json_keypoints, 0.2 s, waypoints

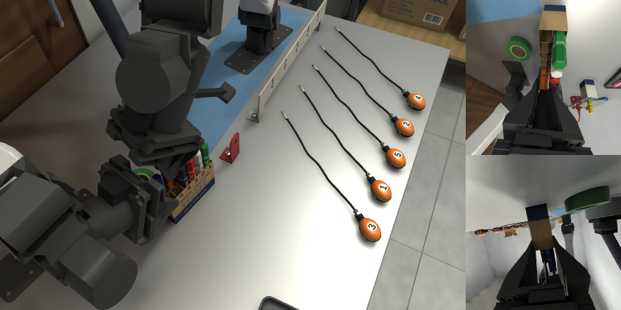R 191 -153 63, 2 93 -38, -100 2 1, 34. L 186 -128 115, -11 -51 -85, 98 -20 -1, 23. Camera 451 -304 571, -36 45 -82, 80 60 -2
{"right": {"points": [189.1, -264.1, 108.1, 218.0, -153.5, 62.6, 164.1, -152.3, 63.3]}, "left": {"points": [199.2, -66.3, 216.9, 207.0, -132.3, 114.7, 164.5, -123.8, 115.2]}}

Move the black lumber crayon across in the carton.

{"right": {"points": [188.9, -264.0, 108.3, 217.4, -153.4, 62.9, 164.7, -152.2, 63.5]}, "left": {"points": [198.3, -64.2, 224.2, 206.4, -129.7, 121.7, 163.9, -121.4, 122.2]}}
